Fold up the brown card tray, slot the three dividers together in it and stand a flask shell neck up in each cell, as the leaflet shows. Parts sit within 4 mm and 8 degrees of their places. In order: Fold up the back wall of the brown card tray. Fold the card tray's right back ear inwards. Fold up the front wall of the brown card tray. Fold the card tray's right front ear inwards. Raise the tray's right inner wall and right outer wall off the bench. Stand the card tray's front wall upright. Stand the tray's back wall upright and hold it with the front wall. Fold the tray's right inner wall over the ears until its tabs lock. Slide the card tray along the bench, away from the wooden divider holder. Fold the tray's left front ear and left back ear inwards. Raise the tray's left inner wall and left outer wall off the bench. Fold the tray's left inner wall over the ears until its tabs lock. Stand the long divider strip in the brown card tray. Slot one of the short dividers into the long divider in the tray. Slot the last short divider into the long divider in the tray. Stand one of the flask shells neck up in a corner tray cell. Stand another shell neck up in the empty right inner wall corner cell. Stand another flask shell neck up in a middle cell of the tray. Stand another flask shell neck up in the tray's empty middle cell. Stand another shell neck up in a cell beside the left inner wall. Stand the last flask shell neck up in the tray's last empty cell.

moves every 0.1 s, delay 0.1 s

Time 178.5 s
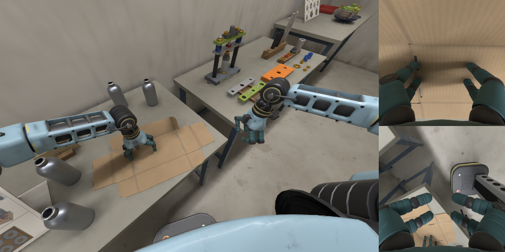C552 R549621332484598492522495402029t519478609i519523609m481523609r481477609e611553285 L441640326500600501590500543087t518553630i519450631m481449631r481552630e392558274

hold
hold
R483503493502497500500 L497502501
R466507486505494499500 L499495500
R446511476507490499500 L501493495499500502500
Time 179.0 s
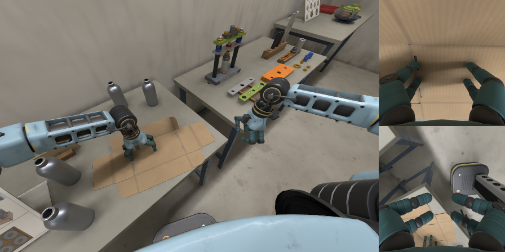C552 R548621331484598492522495403029t519478609i519523609m481523609r481477609e611553285 L441640326500600501590500543087t518553630i519450631m481449631r481552630e392558274

R435513469509487500500 L504493489499501502500i500503500
R428514463510486501500 L504499488t500503500i500496500m500497500r500504500
R426515461511485501500e459496552 L503506491499501501500
R424516461511485502500e446498558 L501512496
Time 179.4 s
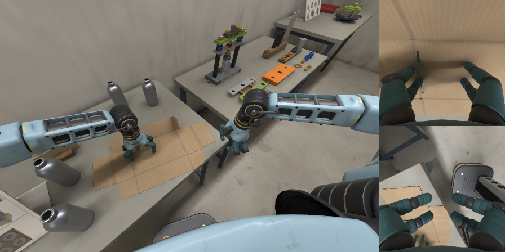C552 R530625322487599499534503406029t519478609i519523609m481523609r481477609e606552293 L443638323498600500591502542080t519549631i519453631m481452632r481547631e392556272

R424517462511485502500e435501557 L500514499t500501500e504506502
R423517462511485503500e426507553 L499513499
R423517463511485504500
R423517464511485505500 Lm500499500
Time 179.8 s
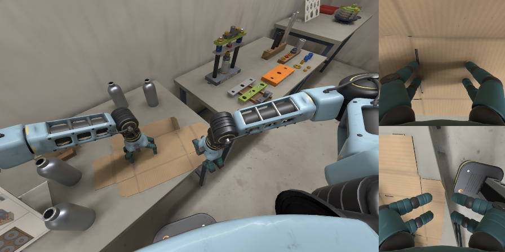C552 R506631312485599509549515414029t519478609i519523609m481523609r481477609e586552313 L443641323499600500591501542086t519551631i519449631m481449631r481550631e392558273

R424517465510485505500
R429521466510486505500e415525513 Lr500503501
R437524470508487505500e424525503
R456524479506491504500 Lt500501500
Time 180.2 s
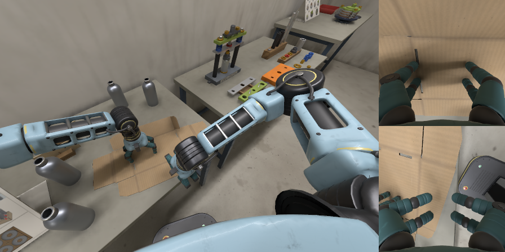C552 R482635301479596517561526426029t519478609i519523609m481523609r481477609e558558323 L443639323500600500591500542086t519551631i519448631m481449631r481550631e392558273

R476520489 Lm500499500r500504500
R492515497 Lt499501500
R499511500 Li500499500m500498500
R500507501
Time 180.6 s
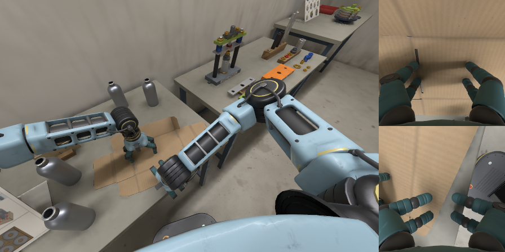C552 R471643295475595520566532432029t519478609i519523609m481523609r481477609e545564322 L443640323500600500591500542086t519551631i519449631m481449631r481550631e393558273

Lr500504500
hold
Ri500501502m500500501 Lt500502500m500498500r500505500
hold
Ri500502503
R499501504
R497501509500501500500 L500514499m500497500r500506500
